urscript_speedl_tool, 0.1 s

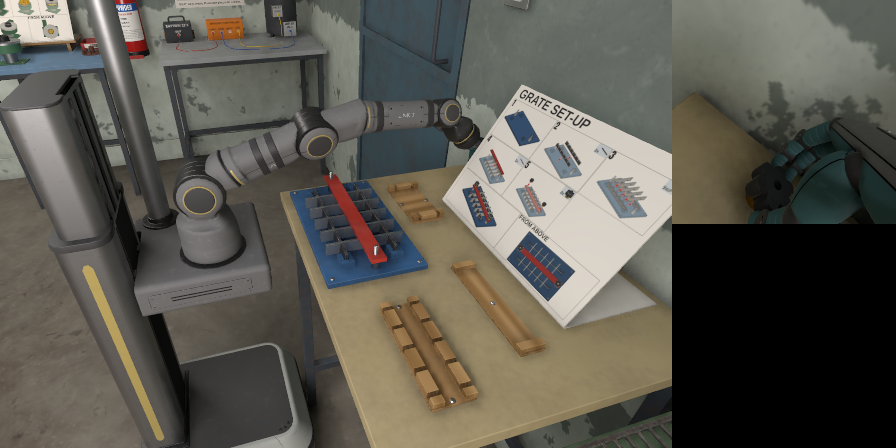R 378 523 987, 17 99 1, 98 -17 9, 36, tips 13 12 105, 20 64 105, 5 57 105. Base. Camera 1408, 0 57 82, 100 1 0

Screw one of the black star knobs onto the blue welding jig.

speedl(in_tool([0.000, 0.000, 0.000, 0.00, 0.00, 0.00]), a=5)
rq_move(196)
set_thumb([0.000, 0.010, -0.010])
set_index([0.000, 0.000, 0.000])
set_middle([0.000, 0.000, 0.000])
set_base([0.000, 0.000, 0.00])
